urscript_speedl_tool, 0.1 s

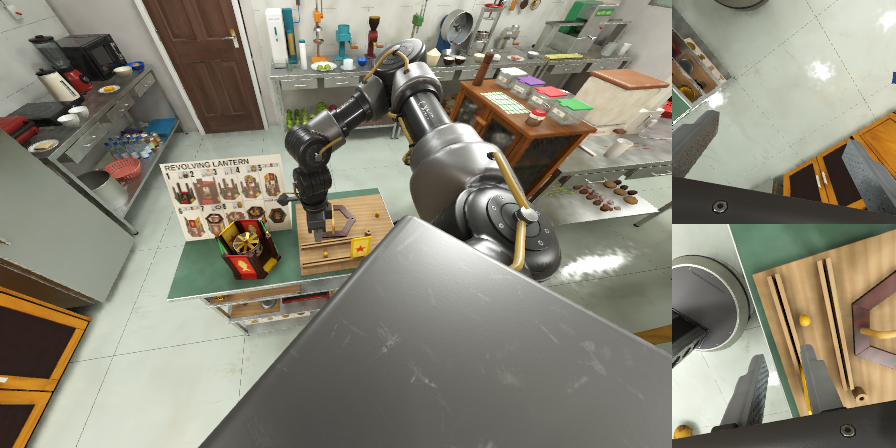R -56 552 408, 0 100 -3, -12 3 99, 30. L -595 249 -105, 0 100 0, -65 0 -76, 110. Base. Head -49 51. Camera 747, 0 78 63, 100 0 0

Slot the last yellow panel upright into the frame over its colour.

speedl(in_tool([-0.226, 0.013, 0.016, 0.04, -0.02, -0.07]), a=5) # right
rq_move(186) # right
speedl(in_tool([0.000, 0.000, 0.000, 0.00, 0.00, 0.00]), a=5) # left
rq_move(0) # left
set_base([0.000, 0.000, 0.00])
set_head([0.00, 0.00])
